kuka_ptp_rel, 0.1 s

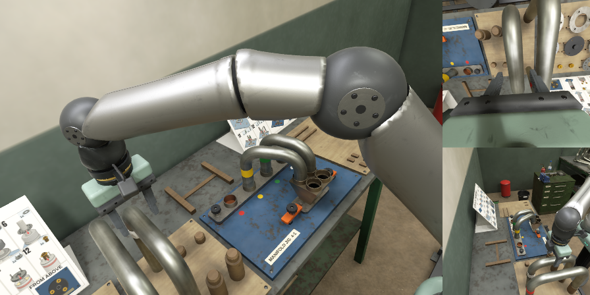R joints -22 34 17 67 -9 80 37, 555 315 276, 0 1 -100, -1 100 1, 58. Torso joints 535. Base. Camera 138 376 675, 67 -47 -58, -66 -73 -16

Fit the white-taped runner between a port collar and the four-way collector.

PTP_REL {A1 0.02, A2 0.16, A3 -0.07, A4 1.04, A5 -0.04, A6 -1.07, A7 0.02}
